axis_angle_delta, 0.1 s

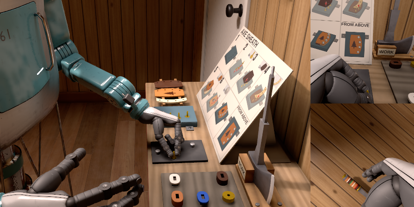R 416 -239 253, 45 89 9, 89 -45 5, 96, tips 15 -12 123, 21 106 124, 4 106 125. L 443 145 26, 39 -57 -72, -82 -57 0, 0, tips 15 -36 125, 16 -54 126, 7 -44 74. Base. Camera 584 -595 552, -22 86 -45, 97 25 -1

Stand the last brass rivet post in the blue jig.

left thumb: 0.0 -0.2 0.0; index: 0.0 0.4 -0.1; middle: 0.0 0.0 -0.3
base: 0.0 0.0 0.0
